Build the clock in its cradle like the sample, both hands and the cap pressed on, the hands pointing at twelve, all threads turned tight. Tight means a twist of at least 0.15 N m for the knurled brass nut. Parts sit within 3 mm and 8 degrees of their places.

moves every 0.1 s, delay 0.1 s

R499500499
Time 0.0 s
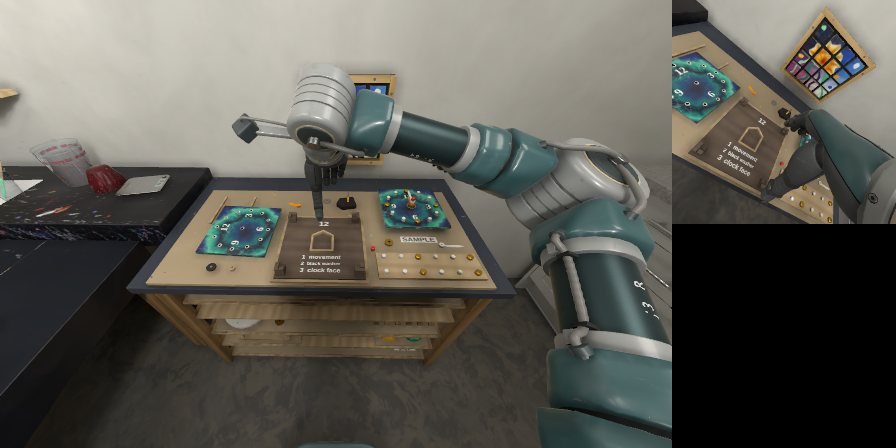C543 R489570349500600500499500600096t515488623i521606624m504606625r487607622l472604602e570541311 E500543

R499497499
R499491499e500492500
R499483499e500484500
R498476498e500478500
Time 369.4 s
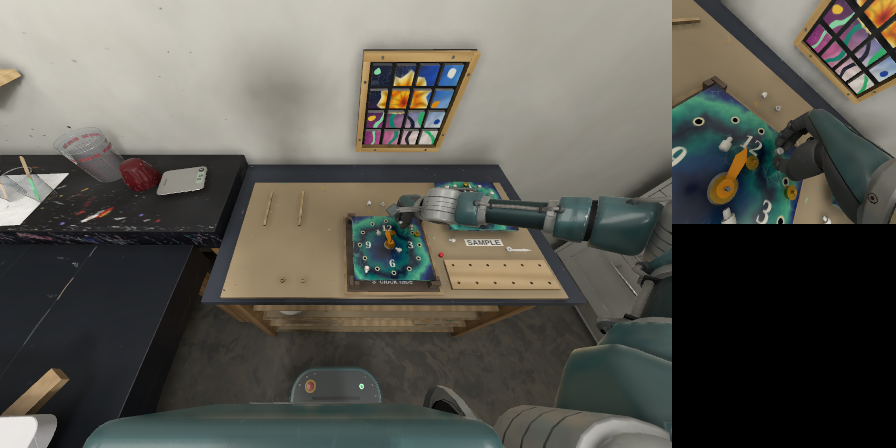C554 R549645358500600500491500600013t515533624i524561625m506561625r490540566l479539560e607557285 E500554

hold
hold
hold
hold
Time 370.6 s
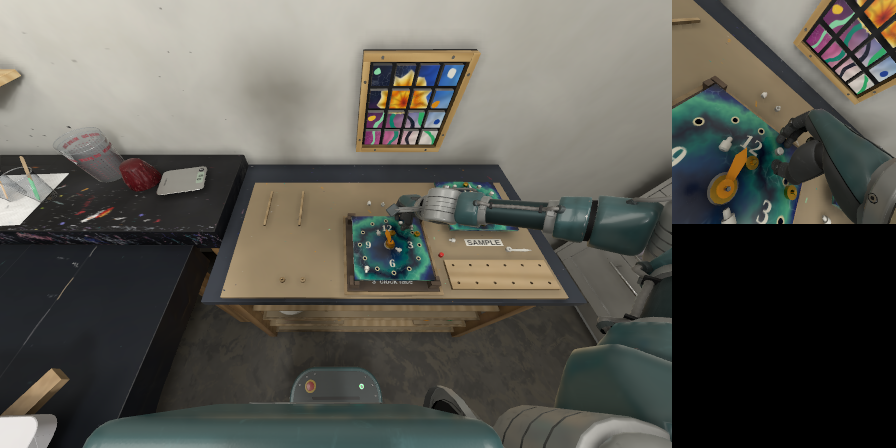C554 R549645358500600500491500600025t515527624i524567625m506568625r490540566l479539560e607557285 E500554

hold
hold
hold
hold
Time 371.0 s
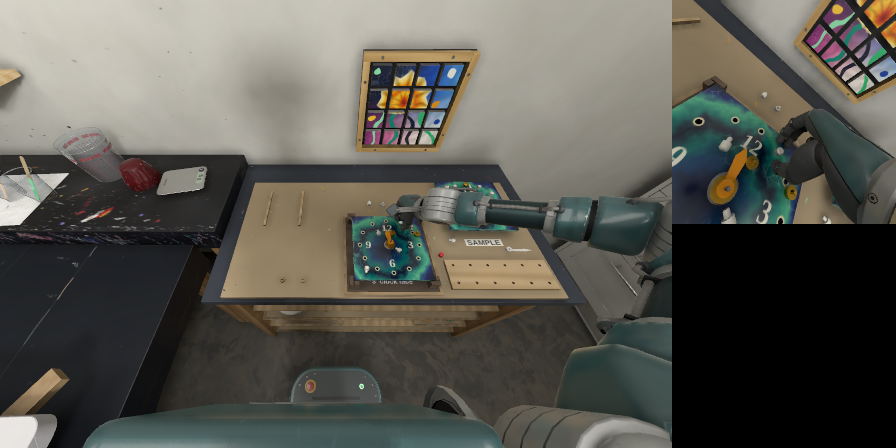C554 R549645358500600500491500600025t515527624i524567625m506568625r490540566l479539560e607557285 E500554

R499497499
R499494499
R499492499
R499490499
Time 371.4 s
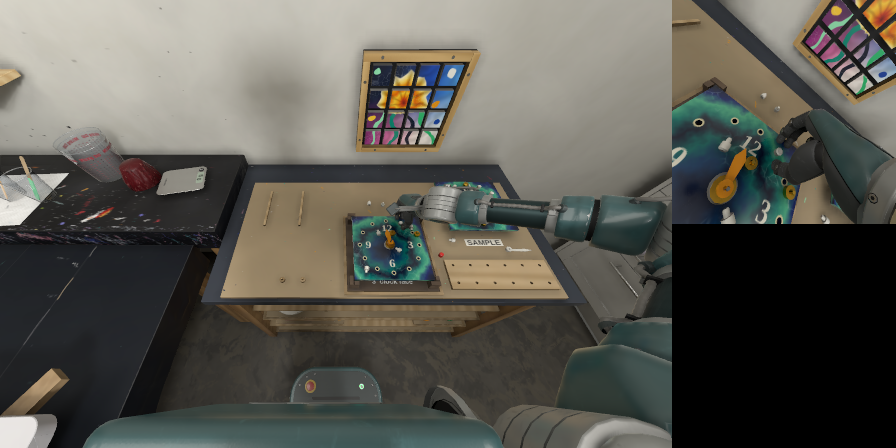C554 R549643358500600500491500600025t515527624i524567625m506568625r490540566l479539560e608556285 E500554

R499488499
R499488499
R499489499
R499490500
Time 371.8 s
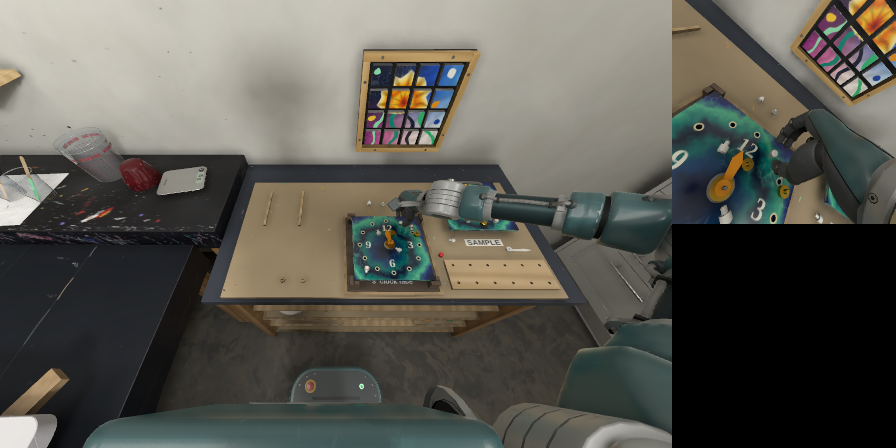C554 R549639358500600500491500600025t515527624i524567625m506568625r490540566l479539560e608554283 E500554

hold
hold
hold
hold
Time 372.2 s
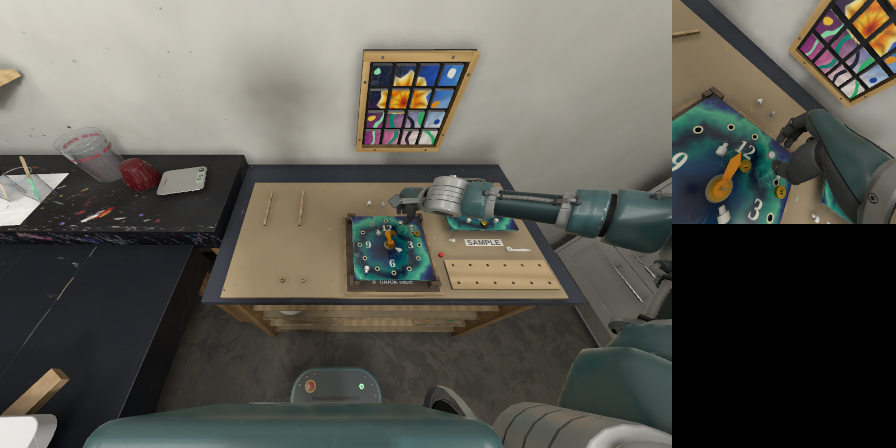C554 R549637358500600500492500600025t515527624i524567625m506568625r490540566l479539560e609554283 E500554

hold
Rt500499500i500501500
Rt500494501i499508502m500495497
Rt500481502i497521502m499482483
Rt500470500i495529500m499476463
Rt500469498i493528497m500483460
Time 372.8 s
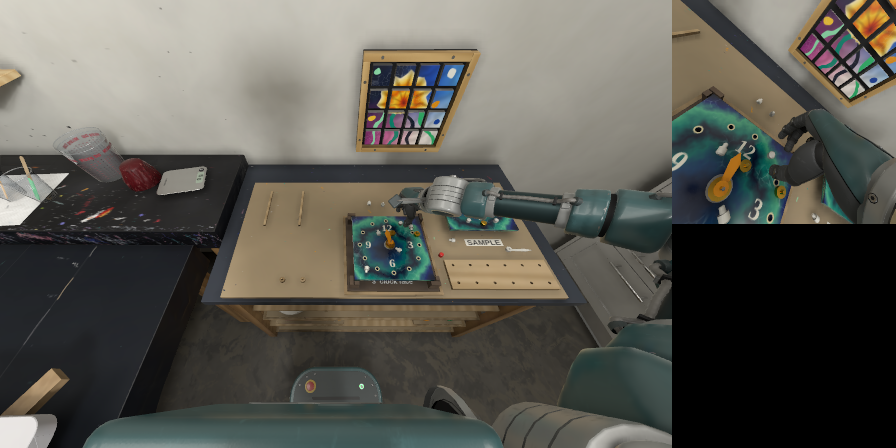C554 R549638358500600500492500600039t515514626i522583628m505553613r490540566l479539560e609554283 E500554

Rt501479497m501497473
Rm501500486
Rt500497499m500500494
hold
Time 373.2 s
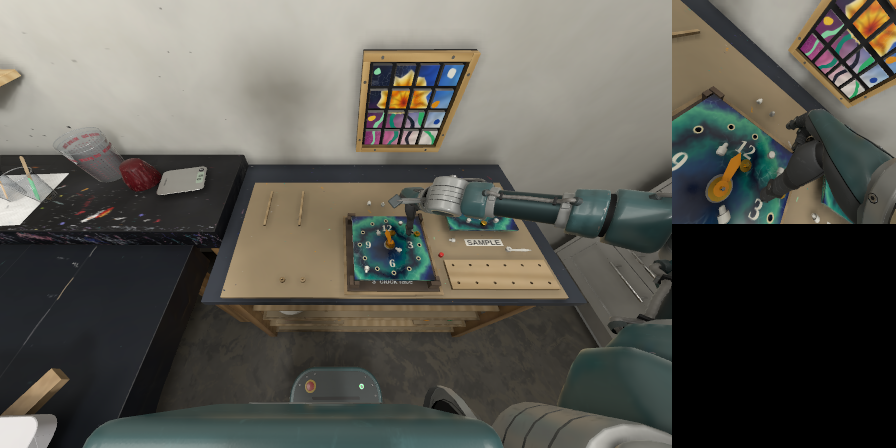C554 R549638358500600500492500600070t515488623i516604624m506544576r490540566l479539560e609554283 E500554

R499499497501500499500t500503501i500496501m500500499
R498499492503499498500t500509502i499491501
R498498486506499496500t500514501i499488500
R498498482508499495500t500513499
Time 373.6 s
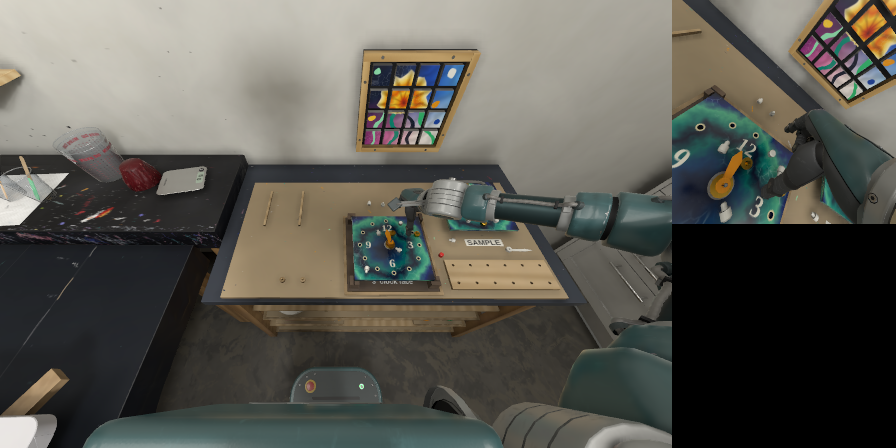C554 R549637356502600504490496599056t515497625i515593627m506543575r490540566l479539560e610555281 E500554

R498498479510499494500t500510495i500497497
R497499477511498494500t500509489i500494490e506508488
R497498475512498493500t500511484i501489482e505507489
R496498474512498493500t501510487i502490485
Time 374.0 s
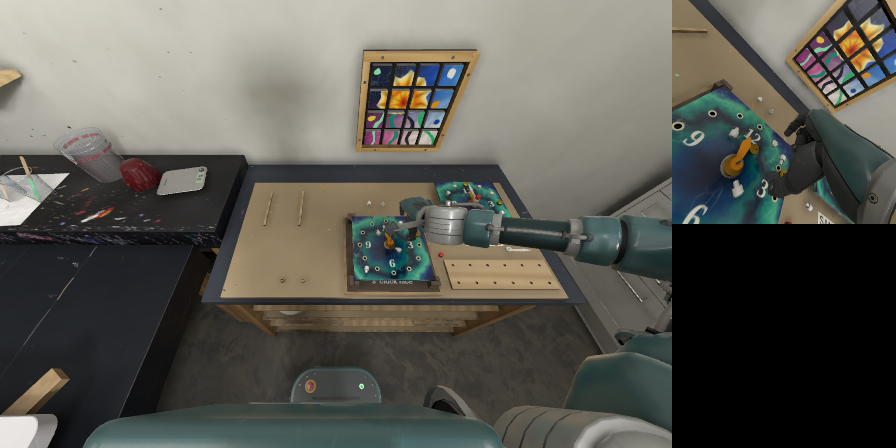C554 R549637348511598519487482598035t516512614i515581615m506543575r490540566l479539560e613558277 E500554

R497498474512498492500t501512493i501491492
R497499474512498492500t500502500i500501501
R497499474513498492500t500504499i500496499m500500498r500500498l500501498
R497499474513498493500t500500499i501496499m500500499r499500500l500501500
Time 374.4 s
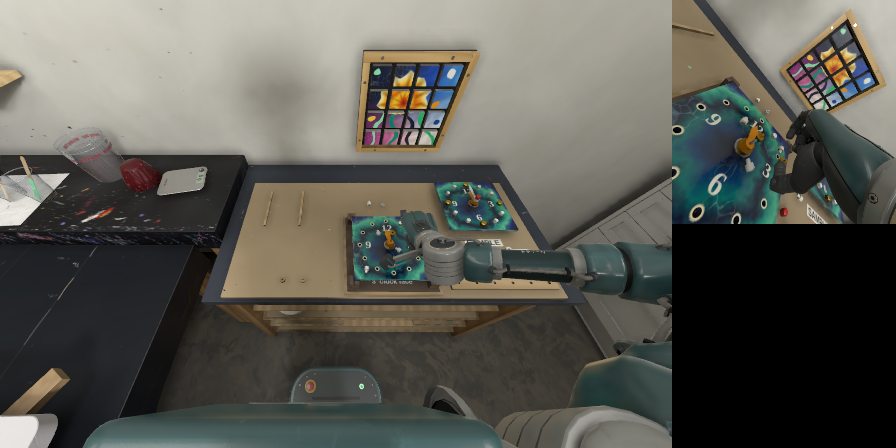C554 R548636338520591536482467593024t516520608i516575609m506543574r490540566l479539559e614563273 E500554

R497498474513498493500t501503499i501494499
R497498474513498492500m500500501r500500501l500500501e500518493
R497499474513498492500e500519493
R497499474512498492500t500500499i500499500e498521492
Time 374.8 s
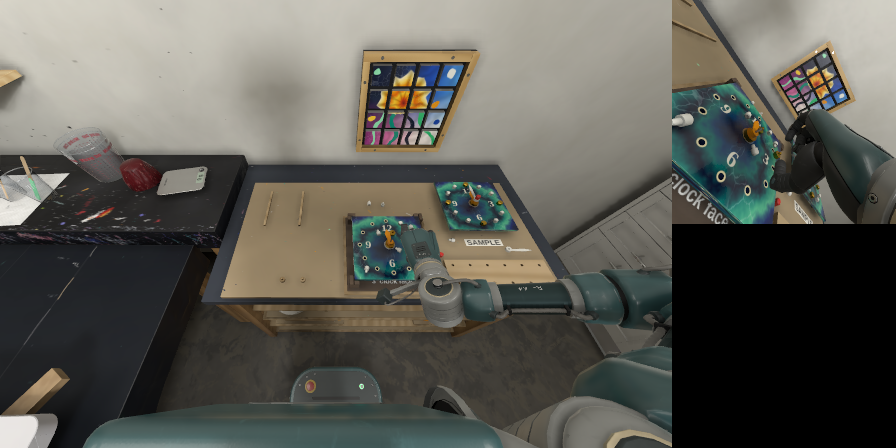C554 R548635329527582551476454586018t517523607i517570608m506543574r490540566l479540560e614567271 E500554

R497500475512499492500t500503498i501495498m500500498r500500498l500500498e499522492
R497504476512499492500t500501500i499500500m500501500r500501500l500499500e497525492
R497509478512498493500t500500501i500501501m500500501r500500501e496526490
R498515480510498493500t500499501m500500501r500500501e496525490
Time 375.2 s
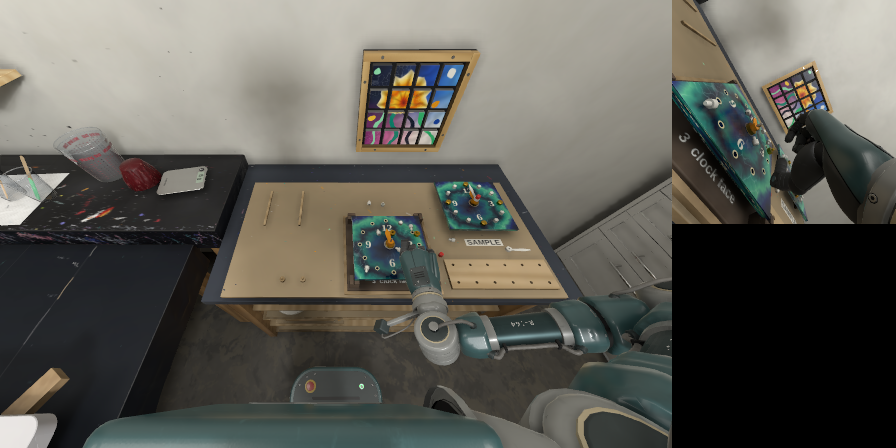C554 R547635319534567566468442575016t517525606i517569608m506544574r490540566l478539560e613580268 E500554

R498518482509499494500i500501500e495525491
R498518485507499495500e495522490
R498516487506499496500e496518490
R498513490504499497500
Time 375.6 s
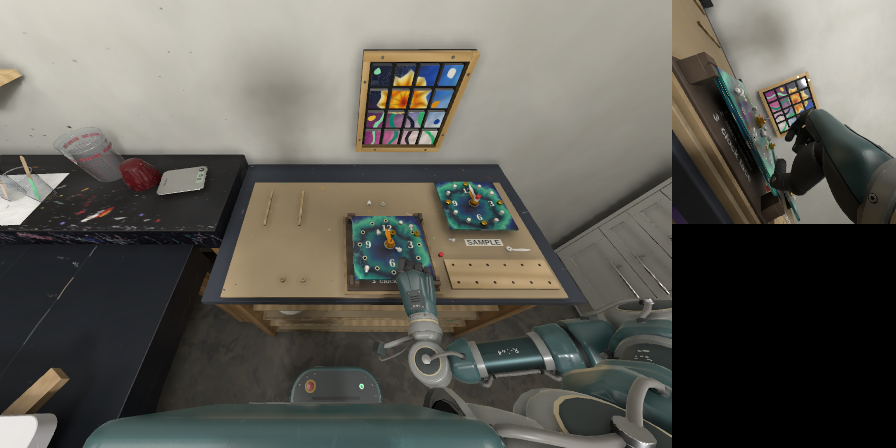C554 R547642313537558573463437569017t517524606i517569608m506543574r490540566l478538560e611587265 E500554

R499510493503500498500
hold
hold
hold
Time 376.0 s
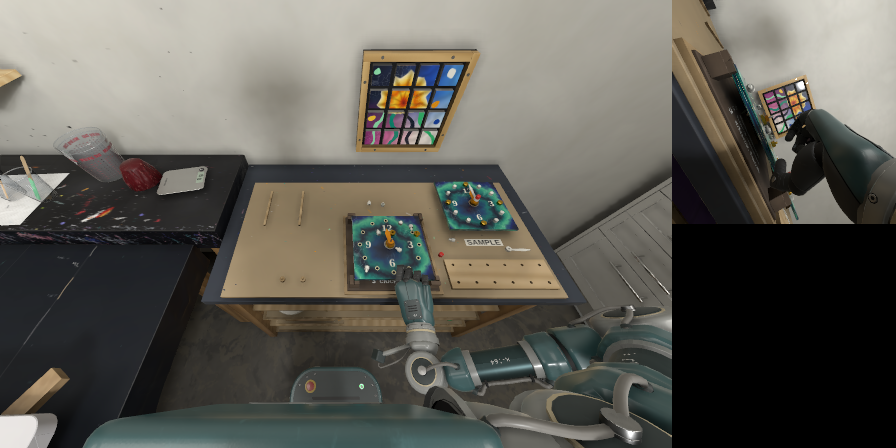C554 R547645311538554575462436566017t517524606i517570608m506543574r490540566l478538560e610592264 E500554

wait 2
E496500
E481500
E454501
E422501
E390501
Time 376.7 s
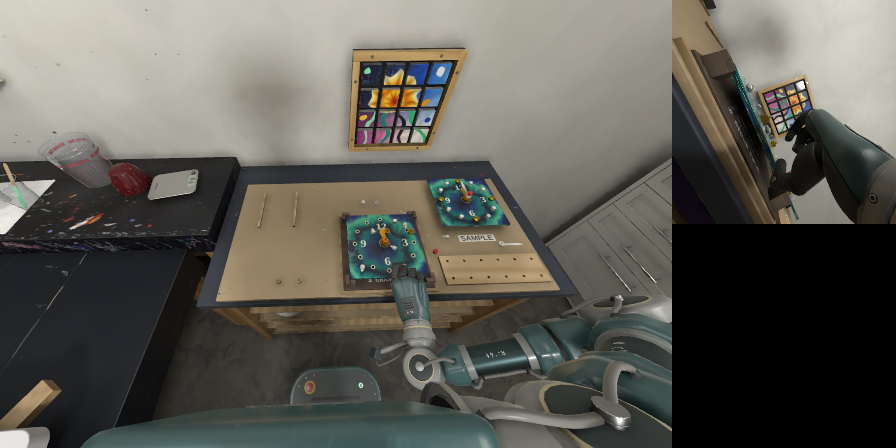C554 R539645316530554578455436562017t517524606i517570608m506543574r490540566l478538560e606592275 E494554

E364502
E346502
E338502
E340502
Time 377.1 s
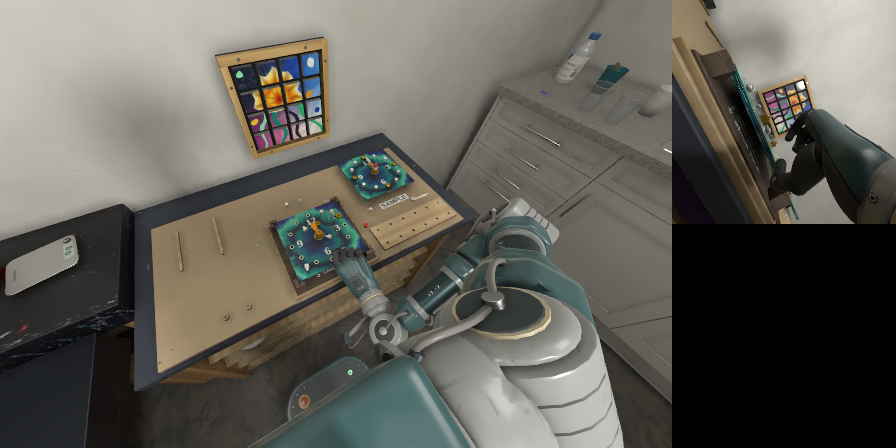C554 R490645325485554582429436529017t517524606i517570608m506543574r490540566l478538560e569592326 E463554

E354502
E376502
E407501
E442501
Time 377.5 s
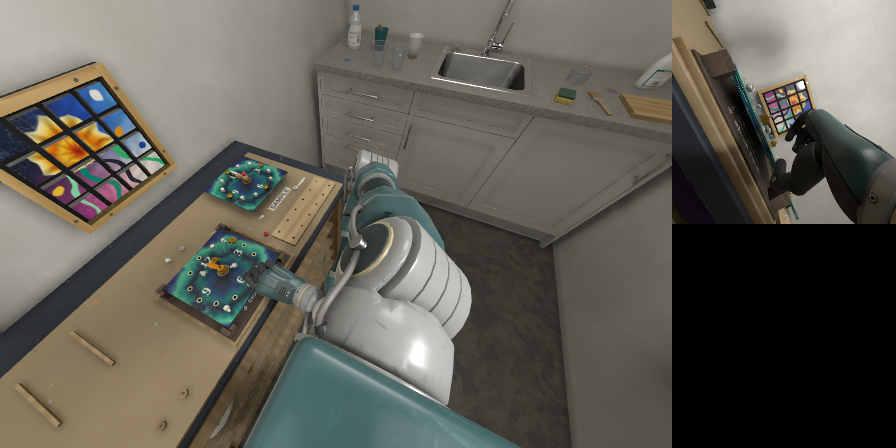C555 R440644305441554560425436484017t517524606i517570608m506543574r490540566l478538560e505591350 E428555

hold
hold
hold
hold
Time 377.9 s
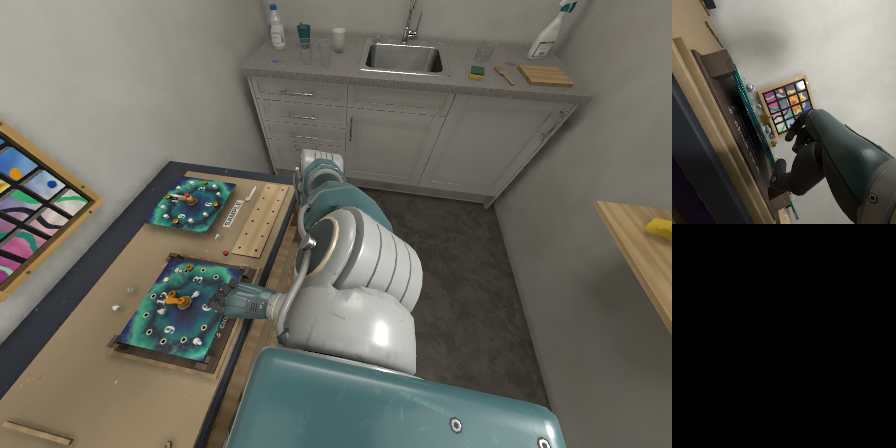C555 R430644295433554550428436474017t517524606i517570608m506543574r490540566l478538560e488591349 E420555

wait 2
E501500
E509500
E524500
E546500
E571500
